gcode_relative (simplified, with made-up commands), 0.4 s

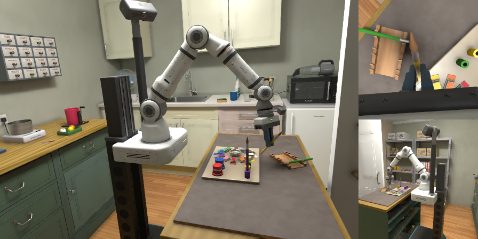R 609 9 113, 14 -12 -98, -63 -77 1, 8. Base. Camera 586 -1019 486, -35 91 -24, 94 34 -7

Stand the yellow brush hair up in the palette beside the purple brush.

G91 G1 X-21.0 Y-37.8 Z12.9 A-11.0 B-12.3 C-21.8 S6.4
